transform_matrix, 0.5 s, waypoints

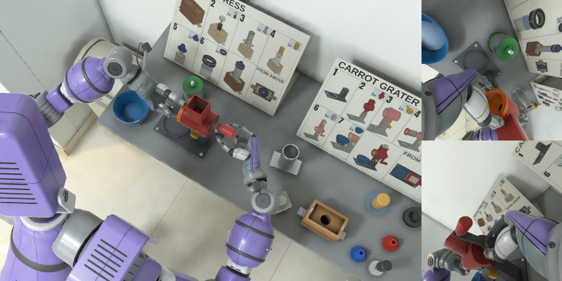R 489 -206 164, 1 100 0, 100 -1 0, 23, tips 15 27 124, 24 64 125, 6 66 125, -10 43 56. L 492 -70 164, -3 -100 1, 0 1 100, 66, tips 16 -8 125, 24 -88 126, 6 -89 125, -10 -43 55. Base. Camera 85 -427 1369, 29 19 -94, 52 -85 -1
right matrix: 0.003 1.000 0.010 0.489 -0.001 -0.010 1.000 -0.206 1.000 -0.003 0.001 0.164; gripper: 0.023; thumb: 0.015 0.027 0.124; index: 0.024 0.064 0.125; middle: 0.006 0.066 0.125; ring: -0.010 0.043 0.056
left matrix: 1.000 -0.001 -0.027 0.492 -0.027 0.010 -1.000 -0.070 0.001 1.000 0.010 0.164; gripper: 0.066; thumb: 0.016 -0.008 0.125; index: 0.024 -0.088 0.126; middle: 0.006 -0.089 0.125; ring: -0.010 -0.043 0.055
base: 0.000 0.000 0.000

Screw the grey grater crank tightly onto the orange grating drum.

right matrix: 0.002 1.000 0.025 0.490 -0.001 -0.025 1.000 -0.198 1.000 -0.002 0.001 0.164; gripper: 0.008; thumb: 0.017 0.050 0.117; index: 0.022 0.053 0.122; middle: 0.006 0.054 0.121; ring: -0.010 0.042 0.056
left matrix: 1.000 -0.001 -0.027 0.492 -0.027 0.012 -1.000 -0.070 0.001 1.000 0.012 0.164; gripper: 0.051; thumb: 0.017 -0.044 0.118; index: 0.022 -0.070 0.124; middle: 0.007 -0.070 0.122
